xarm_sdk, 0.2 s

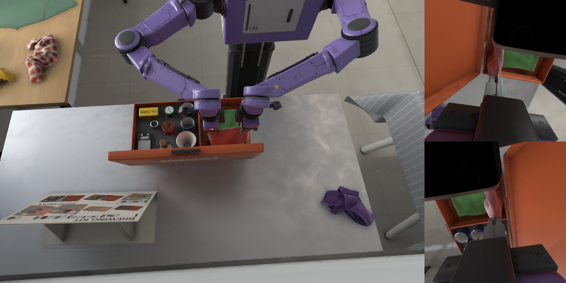R 466 -233 180, 0 8 -100, 100 -1 0, 4. L 467 -120 181, 0 -8 -100, -100 1 0, 5. Base. Camera 918 -257 1111, -40 2 -92, 7 100 -1
right.set_servo_cartesian([466.3, -232.6, 180.4, 180.0, -4.4, 89.6])
right.set_gripper_position(40)
left.set_servo_cartesian([467.1, -119.7, 181.2, 179.8, -4.8, -90.5])
left.set_gripper_position(45)
base.move(0.0, 0.0, 0.0)

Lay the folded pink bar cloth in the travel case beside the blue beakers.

right.set_servo_cartesian([469.5, -235.8, 163.2, 180.0, -4.5, 89.7])
right.set_gripper_position(21)
left.set_servo_cartesian([470.3, -122.8, 164.0, 180.0, -4.9, -90.5])
left.set_gripper_position(22)
base.move(-0.1, 0.0, 0.0)
